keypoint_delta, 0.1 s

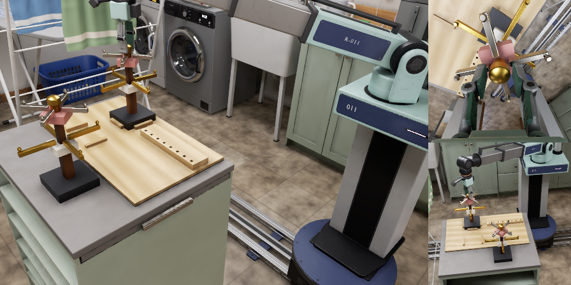R -249 370 1120, 0 100 0, 24 0 97, 37. Base. Camera 635, 2 53 85, 100 -4 0

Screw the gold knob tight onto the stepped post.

R500500500486500519514500481
